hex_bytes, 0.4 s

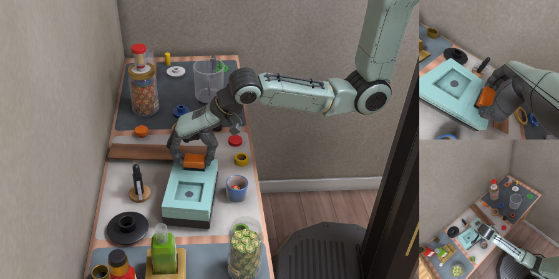R -56 868 962, -3 100 -1, -99 -3 12, 49, tips 19 18 148, 31 86 149, 8 86 149, -14 52 67. Base. Camera 967, -1 64 77, 100 1 0

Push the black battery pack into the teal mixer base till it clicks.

80080B6ED800800800B41800800800800800800800800800800800800800800800
